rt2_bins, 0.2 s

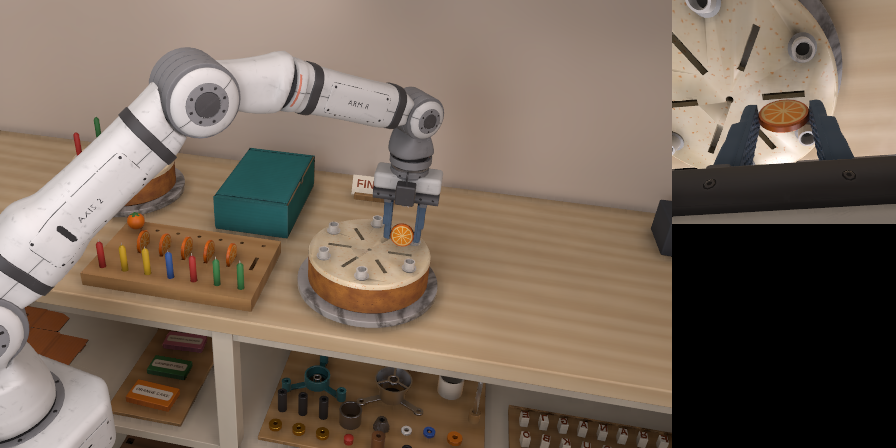R 595 -405 125, 0 1 -100, 20 -98 -1, 42. Base. Camera -398 -674 752, 80 32 -52, 39 -92 4

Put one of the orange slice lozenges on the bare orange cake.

0 127 128 121 128 128 128 160 128 128 128
